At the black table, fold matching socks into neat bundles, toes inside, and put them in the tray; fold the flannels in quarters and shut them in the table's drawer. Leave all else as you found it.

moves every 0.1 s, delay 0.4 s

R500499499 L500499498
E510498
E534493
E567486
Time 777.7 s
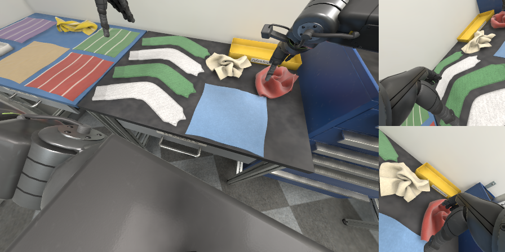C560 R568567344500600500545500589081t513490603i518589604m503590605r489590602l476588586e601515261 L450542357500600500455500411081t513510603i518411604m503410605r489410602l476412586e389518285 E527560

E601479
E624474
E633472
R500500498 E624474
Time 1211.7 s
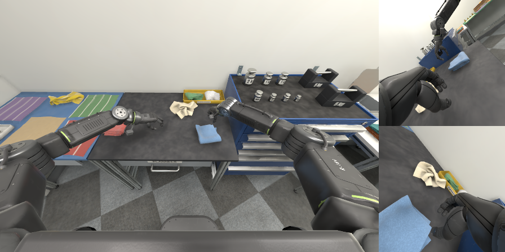C550 R534639381500600500469500595032t513517604i520562606m505562605r492534556l483533550e586580299 L457633359528595513414531460022t513478604i520443605m505443605r492466555l482467550e393577283 E500550

R494513505493505498500
R495515504492505498500
R497518503493505498500
R498520501494505498500
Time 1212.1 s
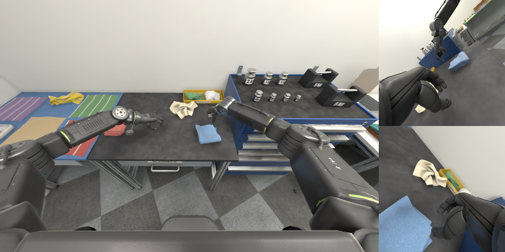C550 R532642382501600494473506596032t513517604i520562606m505562605r492534556l483533550e581580301 L457633359528595513414530460022t513478604i520443605m505443605r492466555l482467550e393576283 E500550

R499522500496503498500
R500523499
R500522499
R501520499
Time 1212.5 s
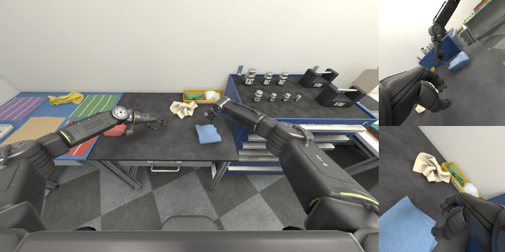C550 R531648383503599486478514597032t513517604i520562606m505562605r492534556l483533550e573581304 L457633359528595513414530460022t513478604i520443605m505443605r492466555l482467550e393576283 E500550

R500513498
R500507498
hold
hold
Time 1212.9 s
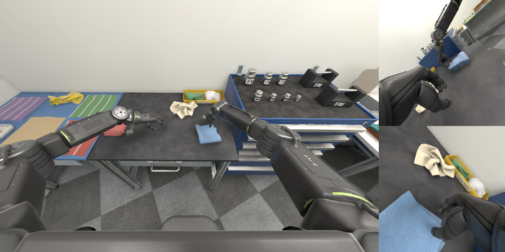C550 R531655383503599485479516597032t513517604i520562606m505562605r492534556l483533550e567584304 L457633359528595513414531460022t513478604i520443605m505443605r492466555l482467550e393576283 E500550

hold
R501500497t500503500i500496500m500497500
R502500496t500505500i500494500m500495500
R502499495i500493500m500495500
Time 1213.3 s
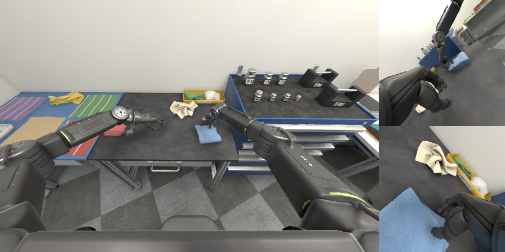C550 R531656383504599485479516597032t512517604i520562606m505562605r492534556l483533550e566585304 L457633359528595513414531460022t513478604i520443605m505443605r492466555l482467550e393577283 E500550

R502499495t500505500i500493500m500495500
R501499495t500505500i500493500m500495500
R502499495i500493500m500495500
Rt500505500i500493500m500495500e503497500
R502499495t500505500i500493499m500495500
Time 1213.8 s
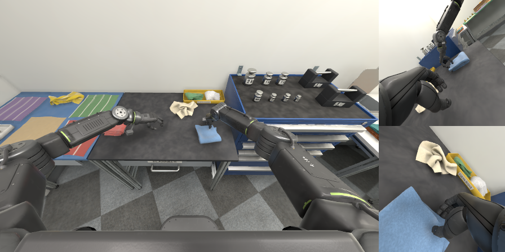C550 R531656382504599485479516597021t512521605i520553606m505556605r492534556l483533550e568585303 L457633360528595513414531460022t513478604i520443605m505443605r492466555l482467550e393577283 E500550

Rt500505500i500493499m500495500
R501500495t500506500i499493499m500495500
R502500495t500506500m500494500
R502500495t500506500i500496499m500494500
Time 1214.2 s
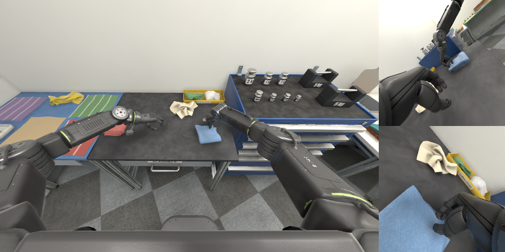C550 R532656381504599485479516597010t513525605i521546606m505550605r492534556l483533550e570584303 L457633359528595513414531460022t513478604i520443605m505443605r492466555l482467550e393577283 E500550

Rt500507500m500494500
R501500497t500508499m500493499
Rt500509498i498496499m499495498
Rt501514496i497494498m499491496r500500498l500500499
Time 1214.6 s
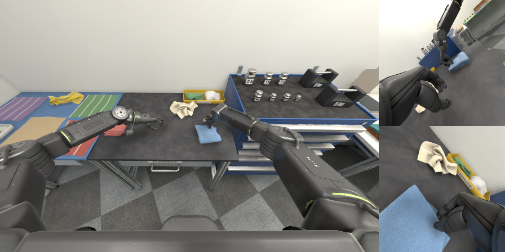C550 R532656380504599485479515597002t512529605i520542605m506545606r492534556l483533550e571584303 L457633359528595513414531460022t513478604i520443605m505443605r492466555l482467550e393577283 E500550

Rt501519494i496492497m498489495l500500498
Rt501519493i497491496m498489494r500500497
Rl501500498
Rr500500498l501500498
Ri496493497r500500498
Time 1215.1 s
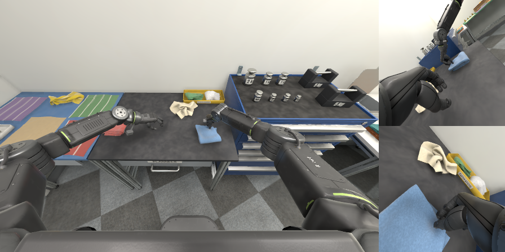C550 R532656380504599485479515597000t512530606i520541605m506544607r492534554l482533549e572584303 L457633359528595513414531460022t513478604i520443605m505443605r492466555l482467550e393577283 E500550

R501497497500501500500m501497499r500500498l500500498
R502490494500503500500r500500498l500500498
R504484492500504500500t502514495r500500498
R507481489500505500500r500500498l500501498
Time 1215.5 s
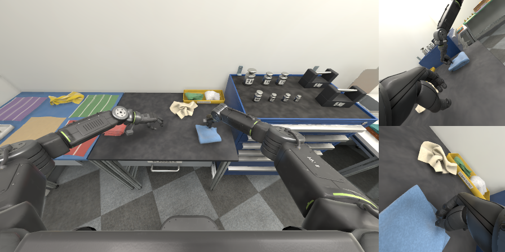C550 R532656380504599485479516597000t511534605i522540605m503537603r492534552l483533547e572584303 L457633359528595513414531460022t513478604i520443605m505443605r492466555l482467550e393577283 E500550

R508481488500507500500r500500498
R510484488500508501500r499501498
R511487488500509501500l500501499
R512491489500509500500
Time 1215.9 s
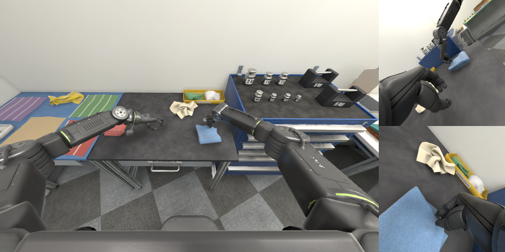C550 R533651378503599485484515597000t512535605i522541605m505538604r492534549l482534544e576583302 L457633359528595513414531460022t513478604i520443605m505443605r492466555l482467550e393577282 E500550

R512494490500509500500r500501499
R512496491500508500500l500501500
R509497493500506500500r500501499
Rr500501499
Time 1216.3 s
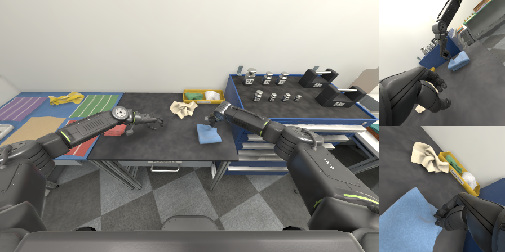C550 R536647374501599485493515599000t512535605i522541605m505538604r491534548l482535543e583582300 L457633359528595513414531460022t513478604i520443605m505443605r492466555l482467550e393577283 E500550

hold
Rr500501500
hold
hold
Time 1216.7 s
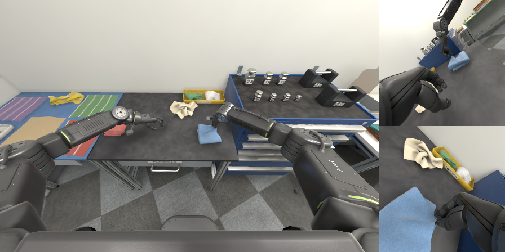C550 R539647373500599485500515599000t512535605i522541605m505538604r492536547l482535543e586582298 L457633359528595513414531460022t513478604i520443605m505443605r492466555l482467550e393577283 E500550

R500498496504499500500
R500497493509498501500
R499495489515497501500
R499493487518496501500e522504484
R498493485520496501500e522505482
R497493485520495501500
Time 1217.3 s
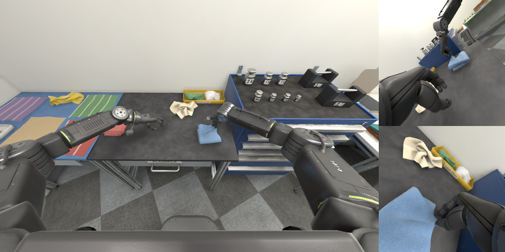C550 R539646372500599488499512599000t512535605i522541605m505538604r492536547l482536543e587582297 L457633359528595513414531460022t513478604i520443605m505443605r492466555l482467550e393577282 E500550

R497494486519496501500
R497495488516496501500
R499496492511498501500
R500498495
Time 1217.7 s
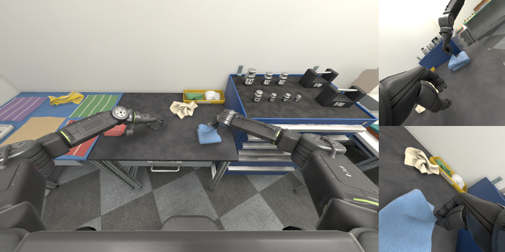C550 R538645369500600507495493600000t512535605i522541605m505538604r492536547l482536543e595584292 L457633359528595513414531460022t513478604i520443605m505443605r492466555l482467550e393577283 E500550

R500499498
hold
hold
hold
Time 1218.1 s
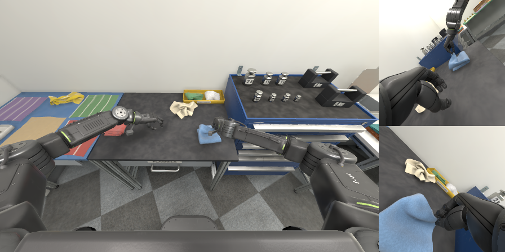C550 R538643366498597524492476597000t512535605i522541605m505538604r492536547l482536543e598586287 L457633360528595513414531460022t513478604i520443605m505443605r492466555l482467550e393577283 E500550

R500499497 B501500500
R500499496 B503500500
R499500493 B505499500
R499500492 B507499500
R499500489 B509498500
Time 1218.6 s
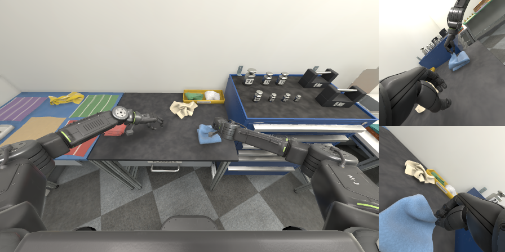C550 R537643366498597524492476597000t512535605i522541605m505538604r492536547l482536543e598586287 L457633360528595513414531460022t513478604i520443605m505443605r492466555l482467550e393577283 E500550

R499500486 B511498500
R498500484 B513498500
R498500482 B514498500
R496499481 B515497500
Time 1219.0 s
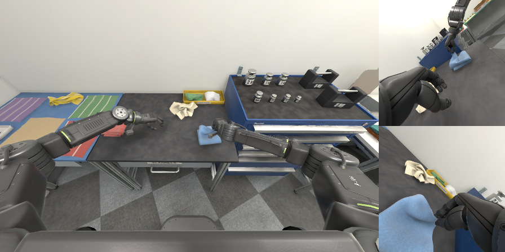C550 R537643364498597524492476597000t512535605i522541605m505538604r492536547l482536543e599587286 L457633360528595513414531460022t513478604i520443605m505443605r492466555l482467550e393577282 E500550

R496499480 B516497500
R497499479 B517497499
R497500478e505500495 B517497499
R496500478500499500500 B517497500
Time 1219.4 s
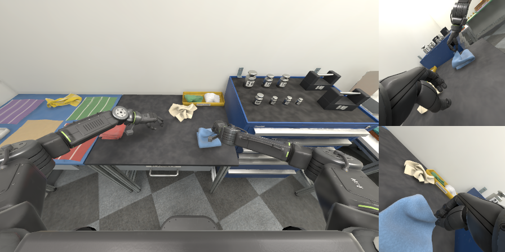C550 R536643358498597524492476597000t512535605i522541605m505538604r492536547l482536543e601588283 L457633360528595513414531460022t513478604i520443605m505443605r492466555l482467550e393577282 E500550

R496499478 B516498500
R496499479 B516498500
R497500480 B515498500
R497500482 B514497500
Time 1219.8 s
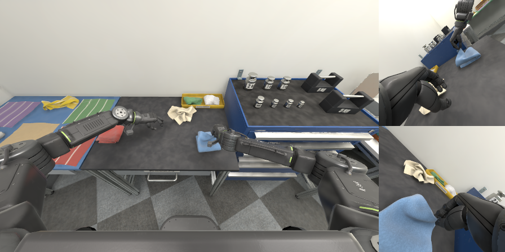C550 R535643352498597524492476597000t512535605i522541605m505538604r492536547l482536543e602588282 L457633360528595513414530460022t513478604i520443605m505443605r492466555l482467550e393577283 E500550

R498500483 B512498499
R498499485 B511498500
R498499487 B509499500
R498500490 B507499500
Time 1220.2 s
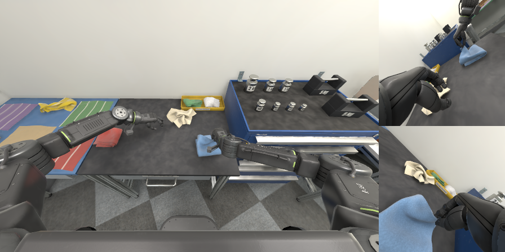C550 R534643345498597524491476597000t512535605i522541605m505538604r492536547l482536543e604589279 L457633360528595513414531460022t513478604i520443605m505443605r492466555l482467550e393577282 E500550

R499500492 B504499500
B502499500
hold
hold
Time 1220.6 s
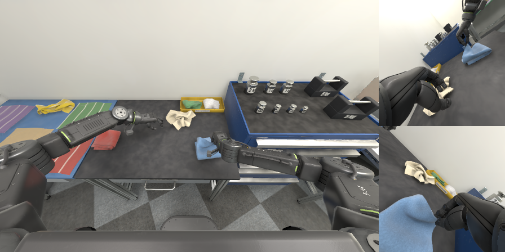C550 R533643341498597524491476597000t512535605i522541605m505538604r492536547l482536543e605590278 L457633359528595513414530460022t513478604i520443605m505443605r492466555l482467550e393577282 E500550

R500499499
hold
hold
hold
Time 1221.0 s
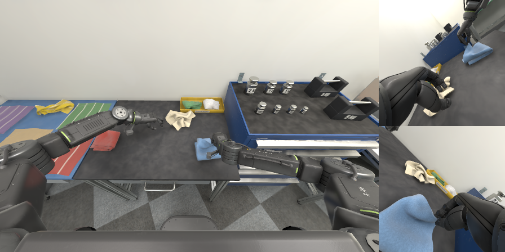C550 R533643341498597524491476597000t512535605i522541605m505538604r492536547l482536543e605590278 L457633360528595513414530460022t513478604i520443605m505443605r492466555l482467550e393577283 E500550

Li500499500
Lt512496500i501491501m500496501r500501501l500501500
Lt533480493i502471498m500480504r500502512l500501505
Lt542464481i502450487m500451497r497481539l497495524
Lt531452468i501451479m499441485r494437541l489466537
Lt503450462i500468482m498450477r494412512l481438521
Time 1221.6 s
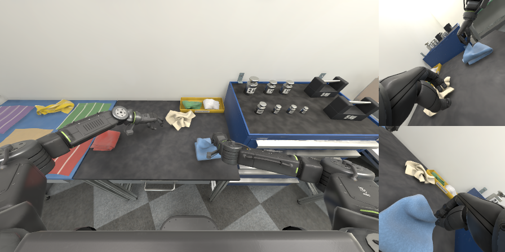C550 R533643341498597524491476597000t512535605i522541605m505538604r492536547l482536543e605590278 L457633360528595513414531460024t519476605i520438606m505441606r492466556l482467550e393577283 E500550

Lt492467474l484439501
Lt490484488i500495495m499493494r500475488l495464489
Lt495498500i497507506m500505505r500497497l501492495
Lt497511508i493531519m499539518r501522513l502505503
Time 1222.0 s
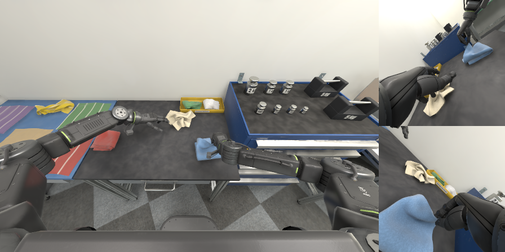C550 R533643341498597524491476597000t512535605i522541605m505538604r492536547l482536543e605590278 L457633360528595513414530460033t560430575i522387589m505382596r486412602l469439588e393577283 E500550

Lt492523511i493559522m500576503r503557509l506533510
Lt482534507i496568511m501579472r505577481l513558492
Lt473538497i499546502m502550461r505559459l514554472
Lt479528494i500520497l516528464
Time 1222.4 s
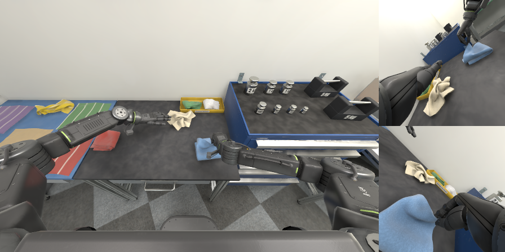C550 R533643341498597524491476597000t512535605i522541605m505538604r492536547l482536543e605590278 L457633360528595513414531460009t547420569i517401599m503396603r486395595l466407580e393577283 E500550

Lt488516496r501505482
Li500502499m501501494r500501494l501501493
L502499499t498501499r500500496l500500497
L508499500500501500500t499501499
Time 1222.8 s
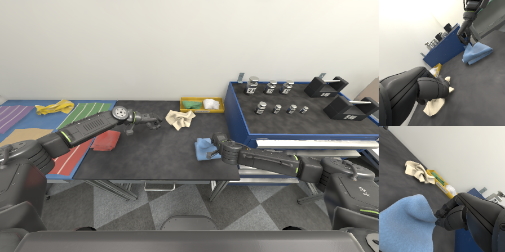C550 R533643341498597524491476597000t512535605i522541605m505538604r492536547l482536543e605590278 L457633360528595513414531460000t523459569i514457605m505463568r491466560l481467555e393577283 E500550

L517499501500501501500t499501499i500499500l500500499
L525499503500502501500
L530500504500502502500t499500500i500499501
L534500503499503502500
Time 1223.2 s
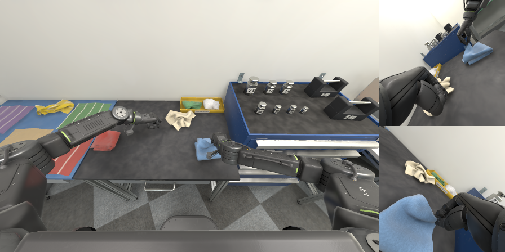C550 R533643341498597524491476597000t512535605i522541605m505538604r492536547l482536543e605590278 L458633360528595513414531460000t520463568i515461604m506463563r491466556l481467550e393577283 E500550

L536501503499503502500
L539500503499503502500t499500500e523499520
L541501502499504502500e526499521
L543501502500504502500e528498521
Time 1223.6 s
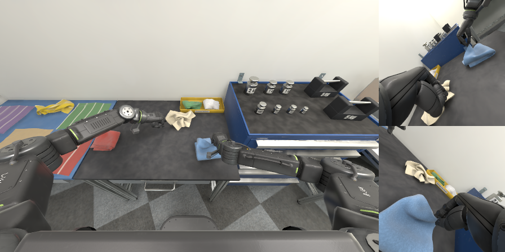C550 R533643341498597524491476597000t512535605i522541605m505538604r492536547l482536543e605590278 L468633361526596511412528462000t518463568i515460604m506463563r491466555l481467550e398577288 E500550

L545502502500504502500e531500521
L547502501500504502500e533500520
L548503500499504502500e535500519
L550503499499505502500
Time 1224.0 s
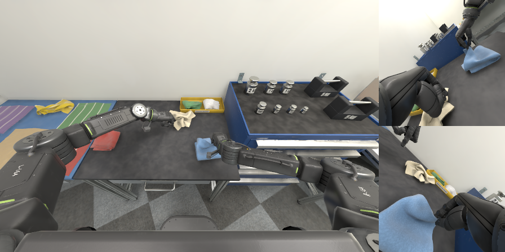C550 R533643341498597524491476597000t512535605i522541605m505538604r492536547l482536543e605590278 L479634362525596509410526465000t518463568i515460604m506463563r491466555l481467550e406577294 E500550

L550504499500506503500
L551506498500507503500
L551508496500507504500
L549510495500507504500
